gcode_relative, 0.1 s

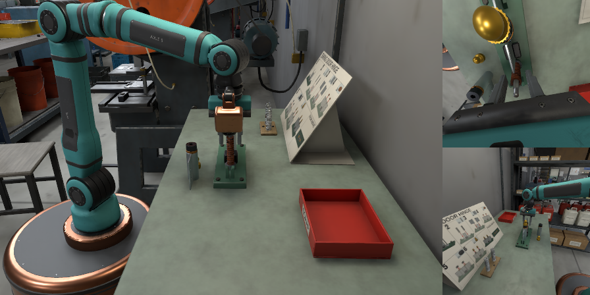R 593 -227 109, 0 0 -100, 100 -2 0, 39. Camera 609 -1116 498, -4 91 -42, 100 4 -2

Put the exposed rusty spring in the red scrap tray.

G4 P0
